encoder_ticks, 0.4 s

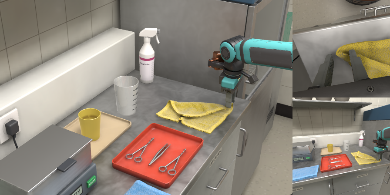R joints 28 -20 126 -5 72 -29, 396 -202 28, 0 -10 -100, -4 99 -10, 30. Camera -27 1155 829, 44 -75 -49, -86 -51 1
2370,1820,3477,1989,2865,1717,30

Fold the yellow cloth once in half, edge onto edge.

2364,1819,3441,1992,2902,1677,29
